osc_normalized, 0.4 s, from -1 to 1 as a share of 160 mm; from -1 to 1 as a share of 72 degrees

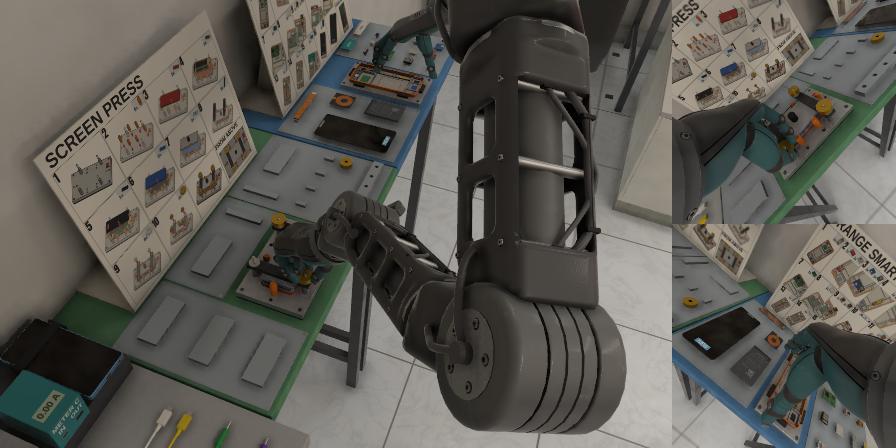R 158 -336 90, 0 0 -100, 100 0 0, 96, tips 15 -12 123, 21 106 124, 4 106 125, -13 107 122. L 235 218 57, 0 1 -100, -89 45 0, 7, tips 20 -35 123, 30 -56 123, 1 -58 125, -10 -42 56. Base. Camera 83 780 801, 13 -67 -73, -98 -21 2

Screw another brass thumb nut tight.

[0.000, 0.000, 0.000, 0.000, 0.000, 0.000, -1.00, 0.000, 0.000, 0.000, 0.000, 0.000, 0.000, 0.000, 0.000, 0.000, 0.000, 0.000, 0.000, 0.015, 0.029, -0.002, 0.000, 0.000, 0.000, 1.00, -0.011, 0.143, 0.092, 0.013, -0.089, 0.041, -0.004, -0.071, 0.031, 0.000, 0.004, 0.024, 0.000, 0.000, 0.000]
